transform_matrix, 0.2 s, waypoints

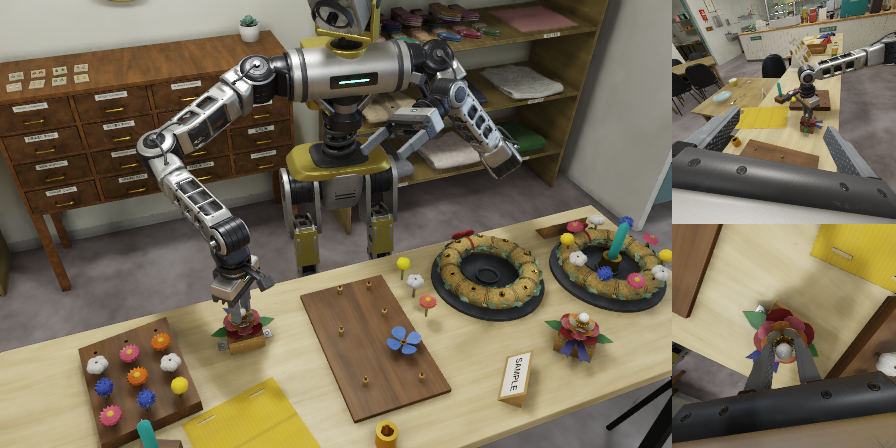R 473 -343 92, 0 0 -100, 80 -60 0, 27. L 387 -12 391, 47 -83 -29, -86 -36 -37, 110. Base. Camera 1310 -348 975, -76 19 -62, 24 97 0
right matrix: 0.605 0.796 0.001 0.473 0.796 -0.605 -0.003 -0.343 -0.002 0.003 -1.000 0.092; gripper: 0.027
left matrix: -0.201 -0.861 0.468 0.387 -0.422 -0.355 -0.834 -0.012 0.884 -0.365 -0.292 0.391; gripper: 0.110
base: 0.000 0.000 0.000

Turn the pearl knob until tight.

right matrix: 0.186 0.983 -0.006 0.473 0.983 -0.186 -0.002 -0.344 -0.003 -0.005 -1.000 0.092
left matrix: -0.201 -0.860 0.468 0.387 -0.422 -0.355 -0.834 -0.012 0.884 -0.365 -0.292 0.391
